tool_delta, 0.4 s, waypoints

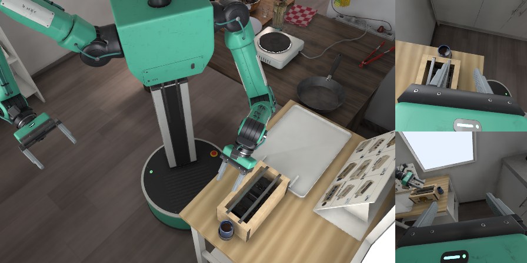R -483 815 589, 69 40 -60, -66 1 -75, 110. L 40 1024 584, -41 79 -46, -74 0 67, 58. Base. Camera 1242, -5 78 62, 100 6 0

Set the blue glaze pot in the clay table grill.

done
